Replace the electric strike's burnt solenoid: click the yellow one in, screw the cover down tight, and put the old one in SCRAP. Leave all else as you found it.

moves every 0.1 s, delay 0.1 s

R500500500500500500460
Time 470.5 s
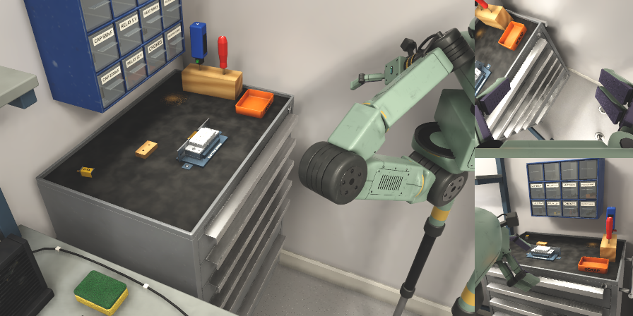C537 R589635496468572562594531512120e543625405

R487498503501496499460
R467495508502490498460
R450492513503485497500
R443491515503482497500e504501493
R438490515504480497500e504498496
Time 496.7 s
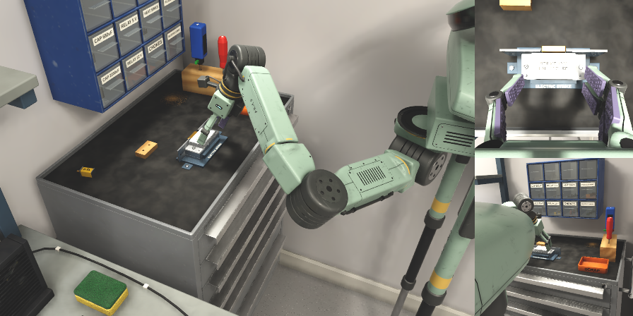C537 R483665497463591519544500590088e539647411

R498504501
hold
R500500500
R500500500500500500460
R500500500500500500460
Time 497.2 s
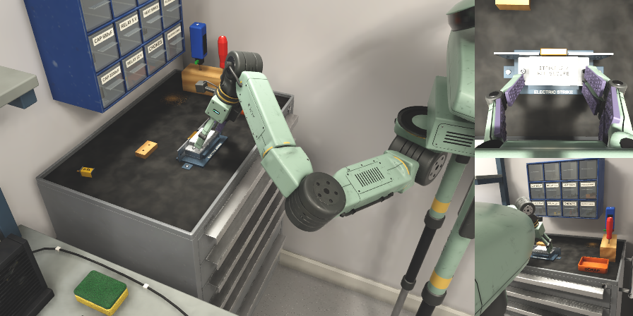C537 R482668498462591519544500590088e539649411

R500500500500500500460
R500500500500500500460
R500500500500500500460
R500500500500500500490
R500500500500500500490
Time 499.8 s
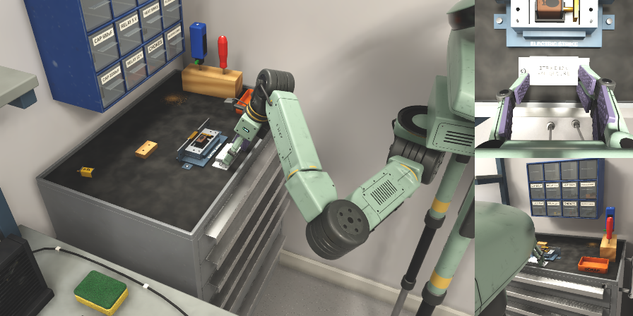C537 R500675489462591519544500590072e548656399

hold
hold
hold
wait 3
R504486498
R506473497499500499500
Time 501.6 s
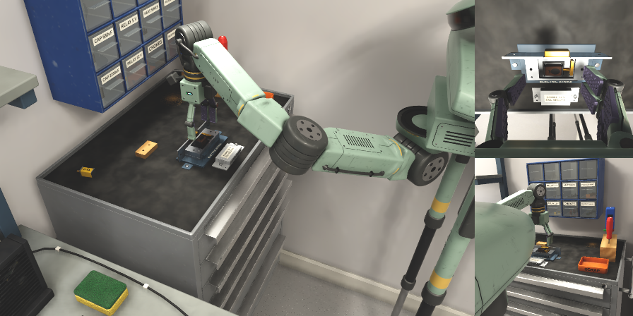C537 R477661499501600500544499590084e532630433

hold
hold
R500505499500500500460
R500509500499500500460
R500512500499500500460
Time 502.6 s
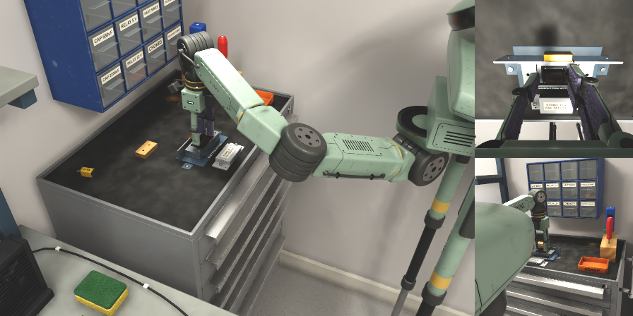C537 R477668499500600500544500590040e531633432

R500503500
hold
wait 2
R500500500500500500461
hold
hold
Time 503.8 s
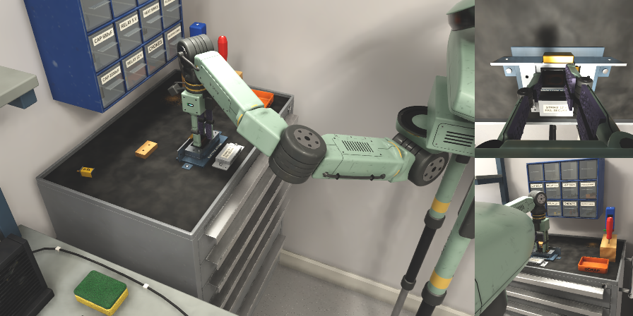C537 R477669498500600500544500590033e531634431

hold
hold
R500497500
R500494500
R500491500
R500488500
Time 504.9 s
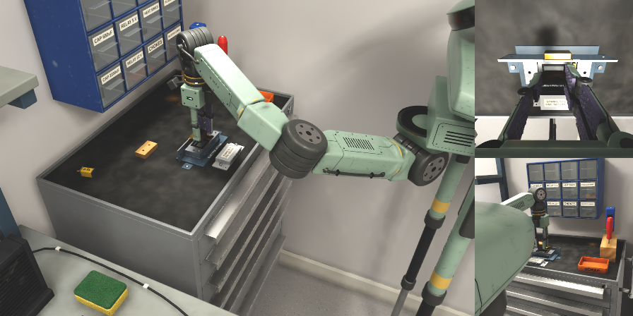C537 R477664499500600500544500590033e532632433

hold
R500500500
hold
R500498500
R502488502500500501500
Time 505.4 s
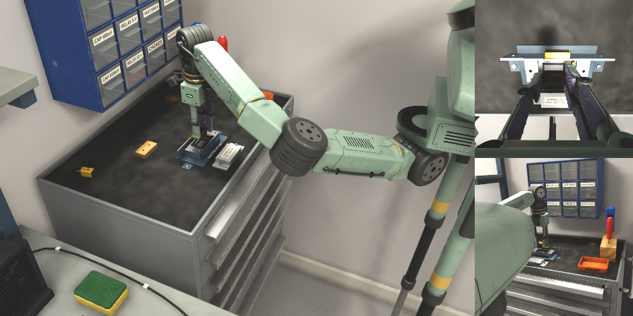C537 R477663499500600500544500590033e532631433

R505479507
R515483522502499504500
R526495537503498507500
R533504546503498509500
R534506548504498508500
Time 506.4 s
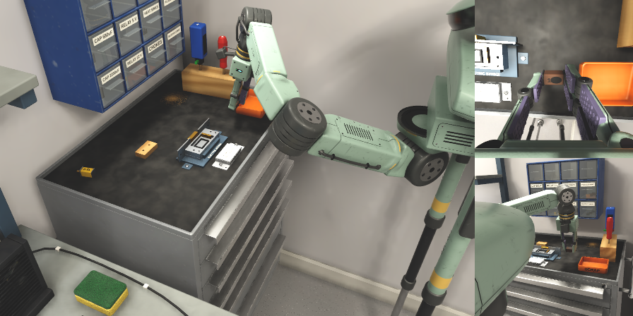C537 R503661534478597508539501592033e532625441

R534508548504498509500e490506534
R528506540504498507500
R522504531503499505500
R513502517502499503500
hold
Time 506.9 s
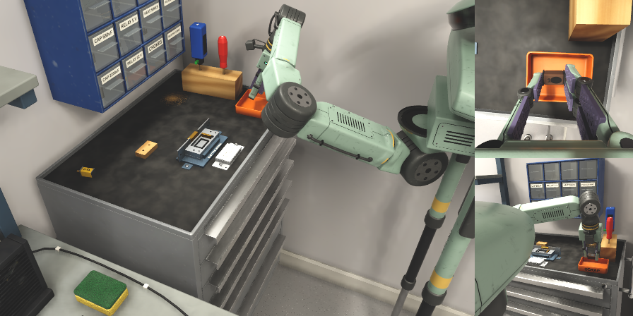C537 R518664554465593512535501594033e529624457

R500500500
hold
R500501500
R500509500
R500518500
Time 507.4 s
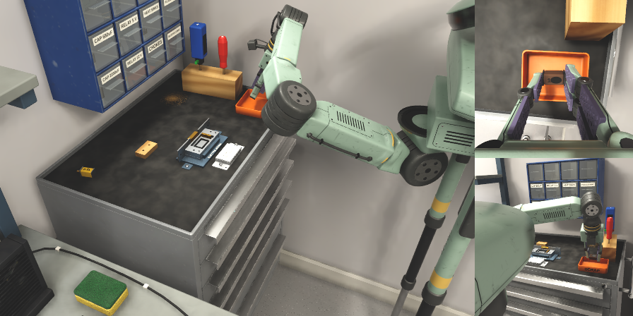C537 R518665555465593513535500594033e529624458

R499521500
R500519499
R500511500
R500504500
hold
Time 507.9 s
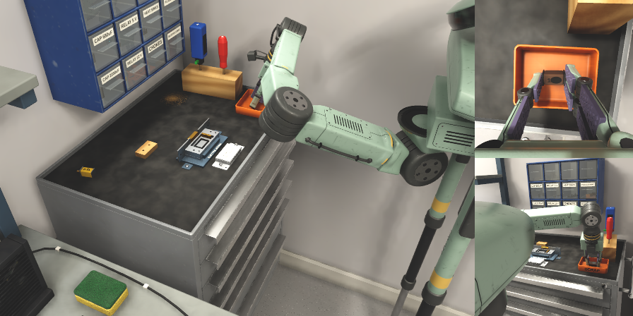C537 R518673555465593513535500594033e528627458

hold
R500500500500500500513
hold
hold
hold
hold
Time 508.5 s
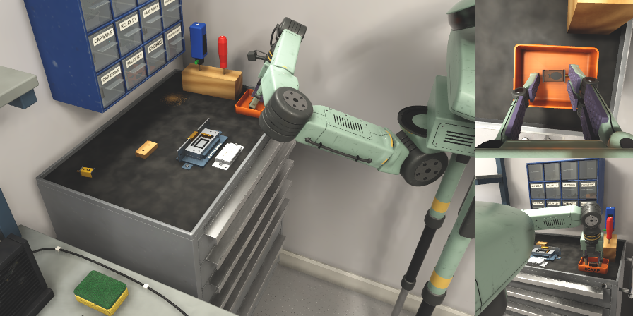C537 R518673555465593513535500594046e528627458

hold
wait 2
R504487498500500500492
R505474495e504492497
R493469485501500504500e500503488
R476476474503499509500e500509473
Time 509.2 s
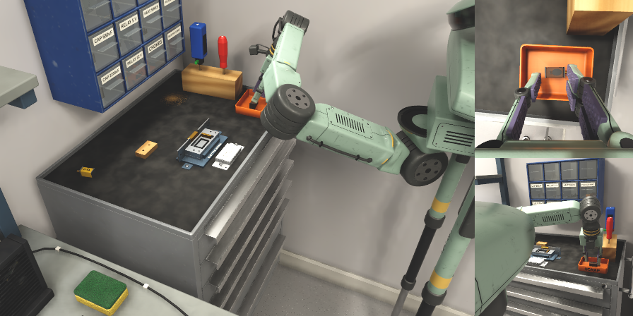C537 R520666553464592513535500594038e529625457

R460487464504498512500e503510459
R452497461504498514500e506511452
R449502460504498515500
R447503460505498515500
R448502460505498514500
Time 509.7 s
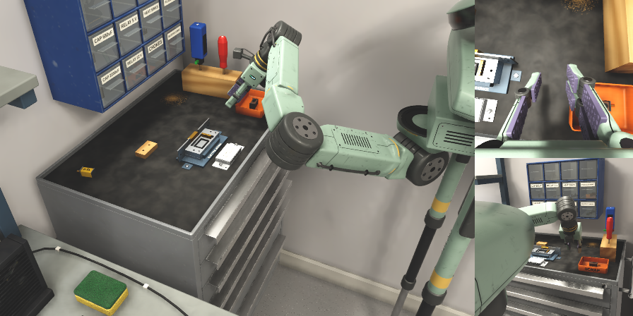C537 R497662535444581519532501595038e530631438

R449502460504498514500
R449503460504498514500
R450503461504498512500
R448503459503498511500
R448503459503498510500
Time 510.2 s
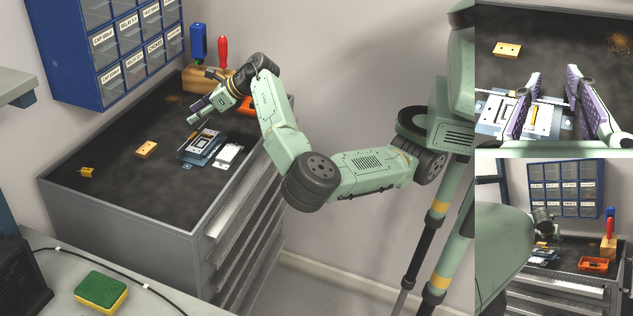C537 R470663515427564522529500596038e537641417

R449504460503498508500
R449504460502498506500
R448505460501498505500
R449505460501498503500
R450505461501498501500
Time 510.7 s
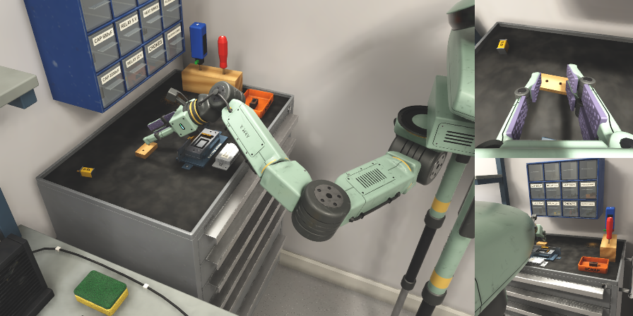C537 R444665494419555522526500597038e541651407

R450506460500498500500
R451506462499498499500
R454505465499498498500
R463504472500499498500
R476503482500499498500
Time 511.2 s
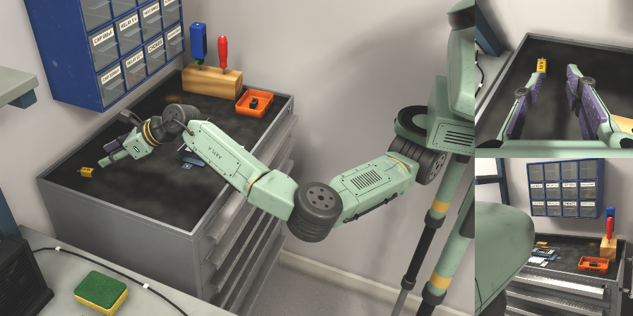C537 R418668474419556518522500597038e539655410

R488501492
hold
hold
R500500500
R499501500
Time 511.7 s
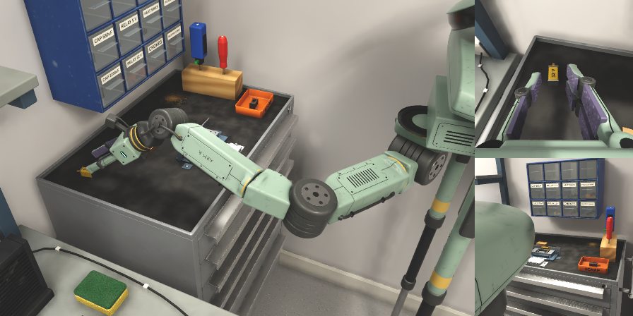C537 R414669471420557518522500598038e537655413

R492505501
R486509503
R483512504
R485511504
R491506502
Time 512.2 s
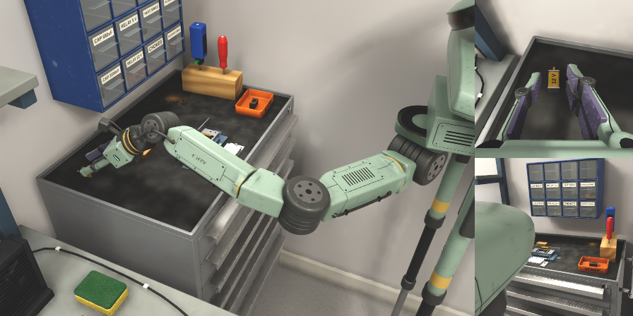C537 R408673472420558518522500598038e534656416

R497502501
hold
hold
R500500500500500500462
hold
hold
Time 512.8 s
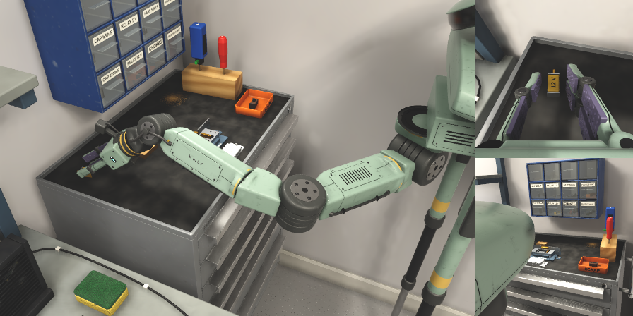C537 R407674473420557518522500598037e533657418

hold
hold
hold
hold
hold
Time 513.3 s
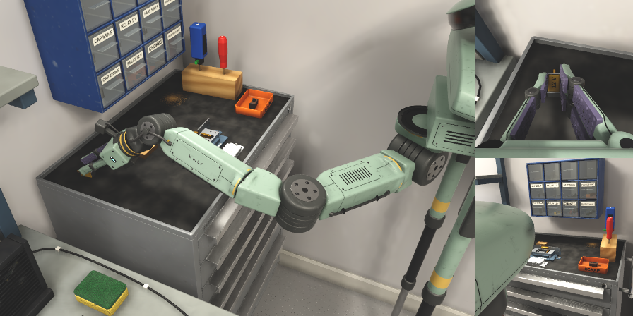C537 R407674473420557518522500598018e533657418

hold
hold
hold
hold
R509490498500501500500
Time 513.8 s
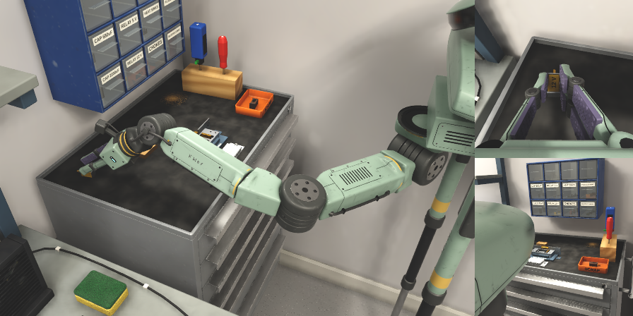C537 R407674473420557518522500598017e533657418

R520481497500503500500
R535477495500515500500
R544483497500528499500
R547491498500539499500
R547497501500545499500
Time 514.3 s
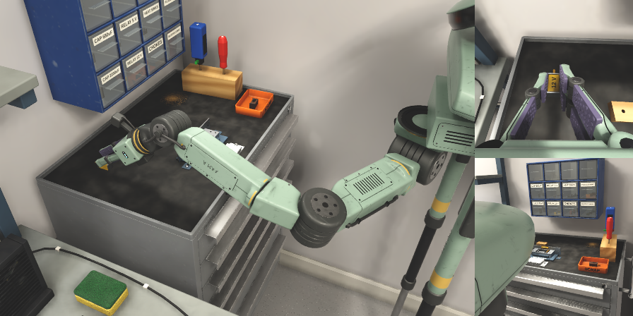C537 R422666471428558537546500589017e540657408

R548501501501548499500
R552501501501550500500
R552501501502548500500
R549504501501544500500
R534512501501530499500
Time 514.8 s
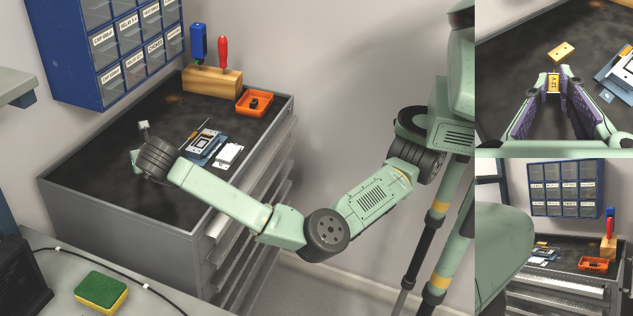C537 R447666471477557579596500528017e542667405

R517519501500516499500
R505519500
R501512500
R500506500
hold
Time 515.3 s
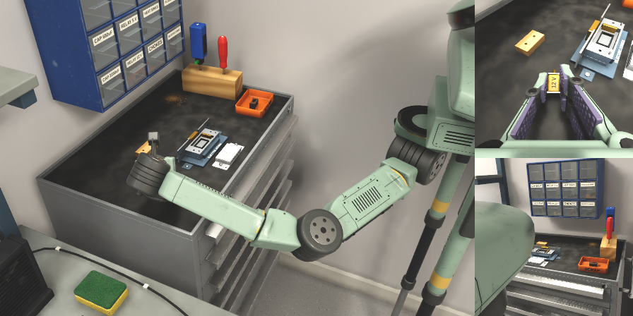C537 R454673471495558582600499507017e540670408

hold
hold
R500500500500500500515
hold
hold
hold
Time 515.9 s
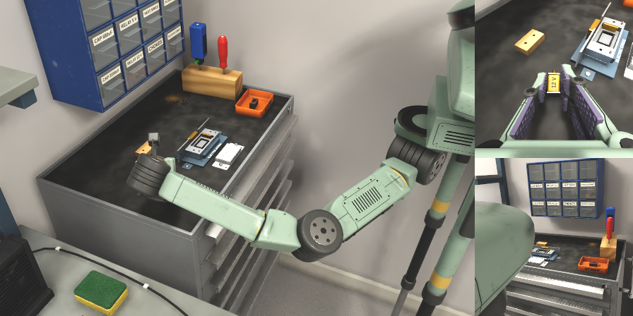C537 R453673471495558582600499507024e540670408

hold
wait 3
R501491492499497498520
R501483486496491495500
R500482488489478488500
R499488497483467482500
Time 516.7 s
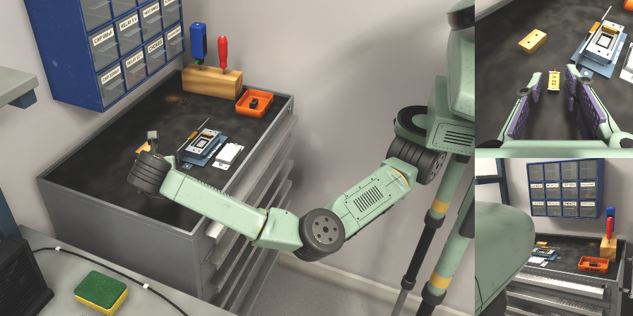C537 R454670468492560580599496513037e541668406

R499493504480460478500
R499495506480456476500
R499497507479455475500
R500497507479456476500
R500497508479457476500
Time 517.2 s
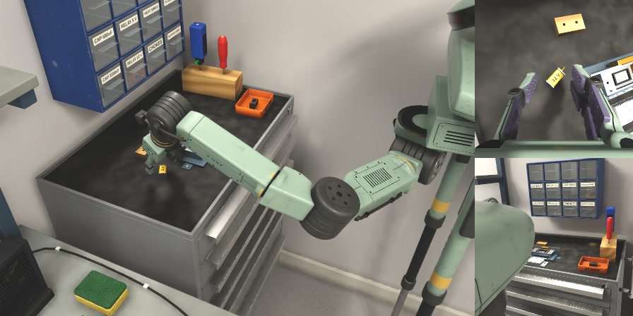C537 R453666469478588542562480575052e543644406

R500497507481460478500
R500497507484466482500
R501498506487474486500
R501499503493486492500
R500500501497495497500
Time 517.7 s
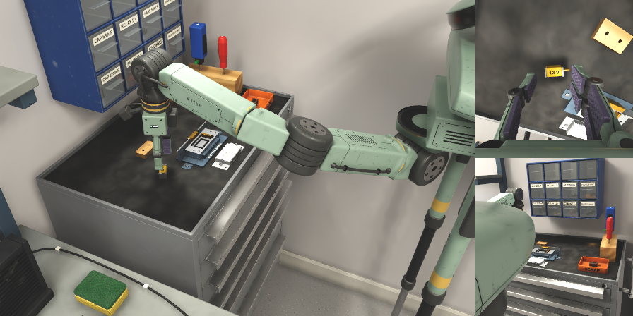C537 R453665472497600503498497600052e533628432

hold
R500500500500500500500
hold
R500502500
R500509500500501500500
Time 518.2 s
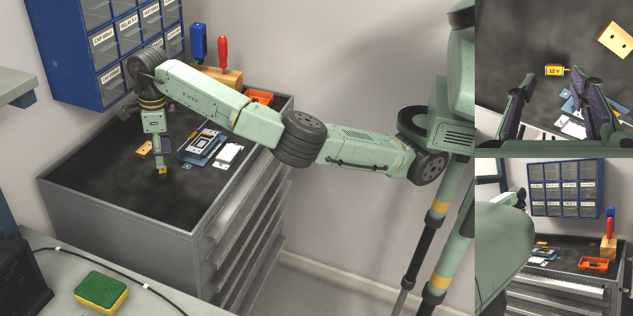C537 R453665473500600500493500600052e532628436

R500517501
R500521501500501500500
R500519501500502500500
R500511500
hold
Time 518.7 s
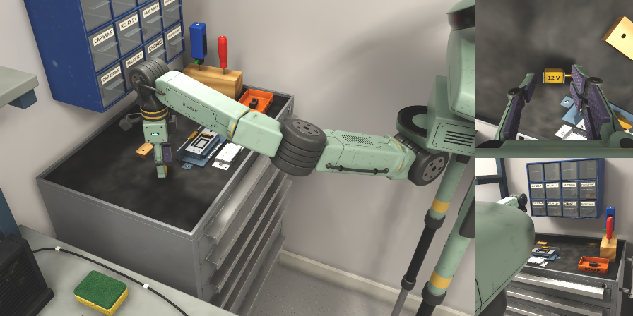C537 R453673473500600500495500600052e532631433

hold
hold
R500500500500500500460
R500500500500500500460
R500500500500500500460
R500500500500500500460
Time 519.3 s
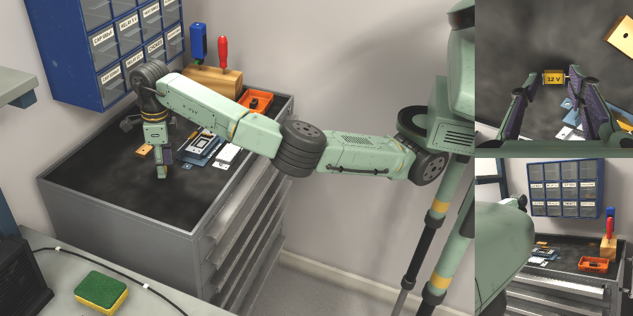C537 R453674473500600500496500600041e532632432

R500500500500500500463
hold
hold
hold
hold
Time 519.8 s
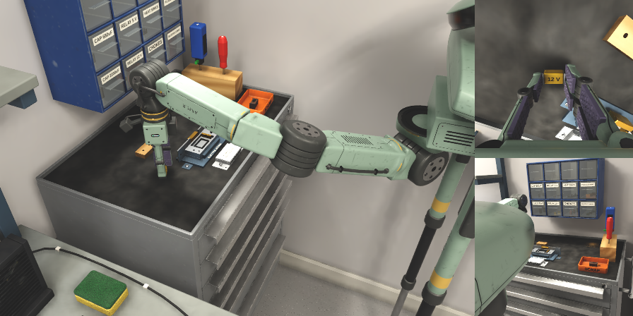C537 R453674473500600500496500600033e532632432

hold
hold
hold
R500486500
R502471502500502500500
R511461513499512500500
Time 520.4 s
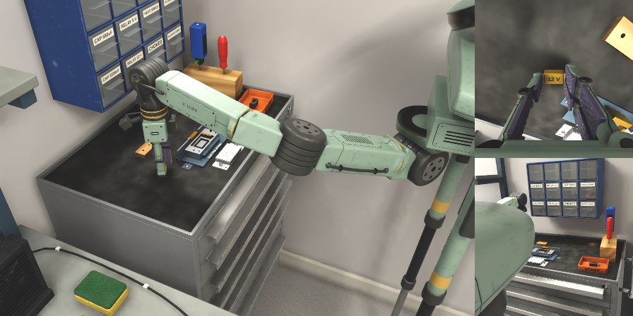C537 R453670473500600500496500600033e532631433

R522462525497522499500
R533476538498526499500
R539493544500523500500
R541504545502520500500
R537508540502517499500e500505494
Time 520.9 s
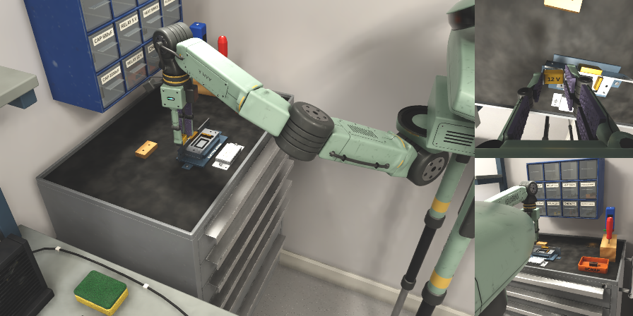C537 R468658489499600498532503595033e534623435

R524514527502510499500
R512519514501505499500
R504515505
hold
R500500500501500500500
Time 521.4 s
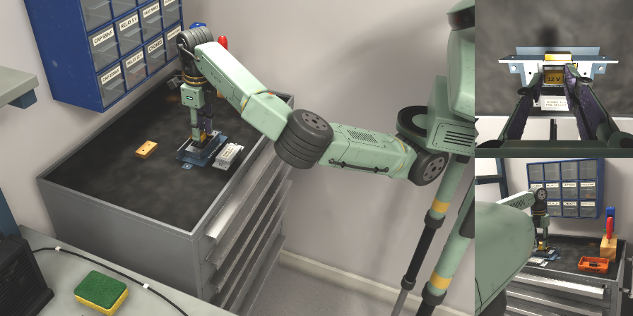C537 R477665499500600499544501590033e534626433

hold
R500500500
R501503500
R501506500
R500507499
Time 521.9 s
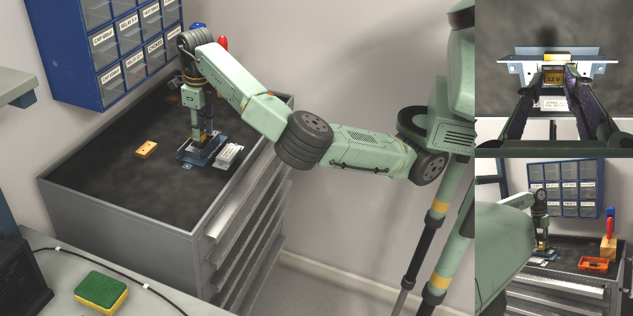C537 R477665499500600500544500590033e534626432

R500506500
R500505500
R500503500
R500502500
hold
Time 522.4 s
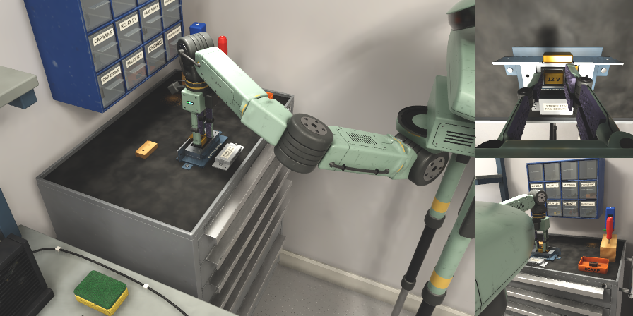C537 R477668499500600500544500590033e534628431

hold
R500505500
R500508500
R500512500
R499514500
R500515500
R500517500
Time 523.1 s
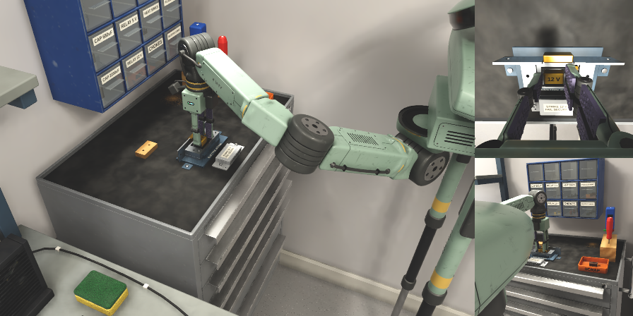C537 R477668499499600500544501590033e534628431

hold
hold
hold
R499507500
R499500500
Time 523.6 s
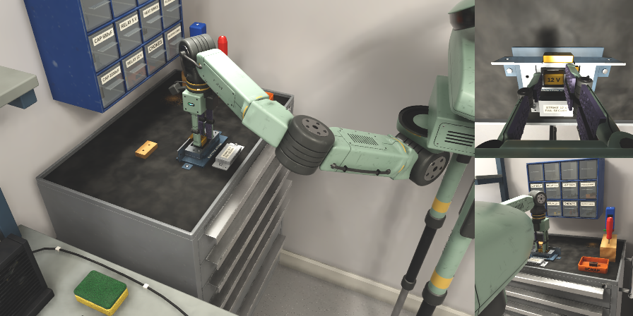C537 R477669498498600500544500590033e534628431

R500498500
hold
hold
R500500500
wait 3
R500500500500500500510
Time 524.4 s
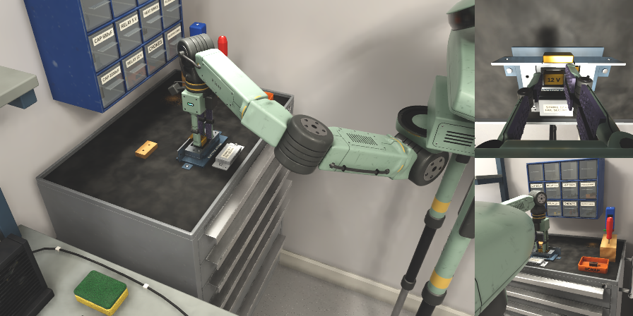C537 R477669499500600500544500590033e534628431

R500500500500500500507
hold
hold
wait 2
R502487499500500501540
R506477497501500503540
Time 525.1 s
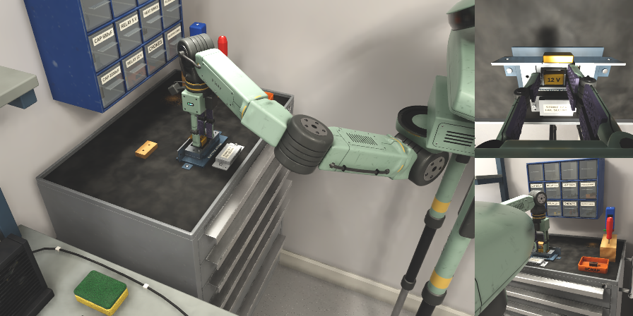C537 R477669499500600500544500590040e534628431

R521481491505500509540
R537496484508500515540
R547506479509500519537e539520431
R549508480510500520500e540531434
R541508484509500517500e537528448
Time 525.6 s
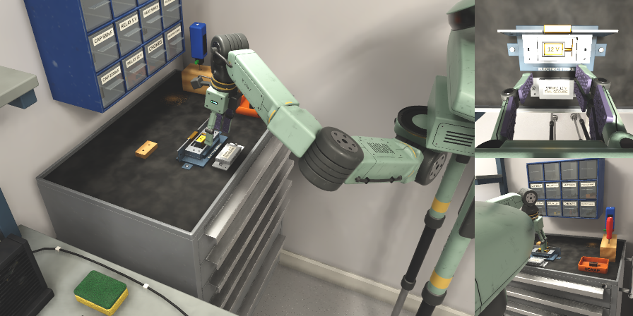C537 R490663493480598509544501590068e546627412

R532506487507500512500
R519504492504500506500
R506502497502500502500
R500501500
hold
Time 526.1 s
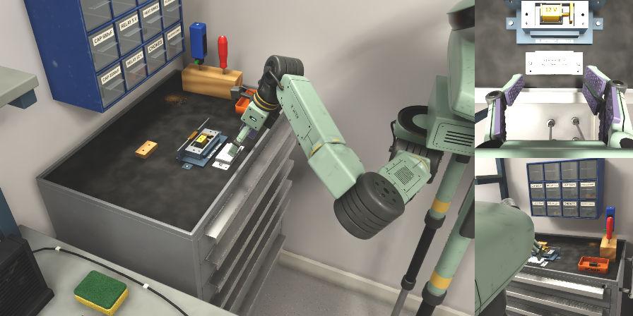C537 R504666487462590519544500590088e559636395

R500501500
R496509502
R492518504
R490522505
R491520505
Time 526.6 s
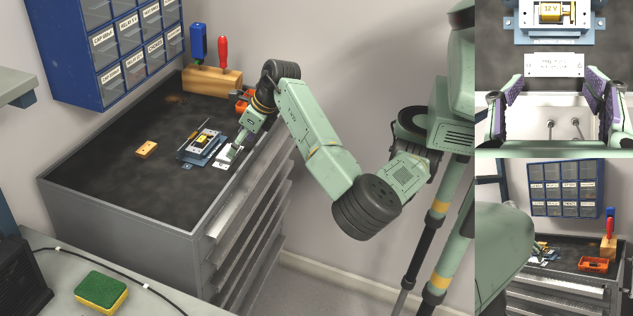C537 R502669488462591519544500590088e558638395

R494513504
hold
hold
hold
R500500500500500500460
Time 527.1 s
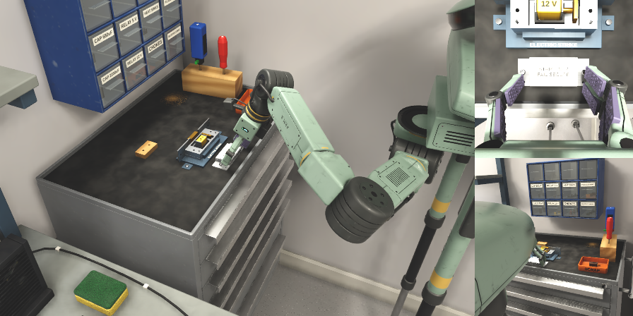C537 R500675489462591519544500590088e556640396

R500500500500500500460
R500500500500500500460
R500500500500500500460
R500500500500500500460
R500500500500500500490
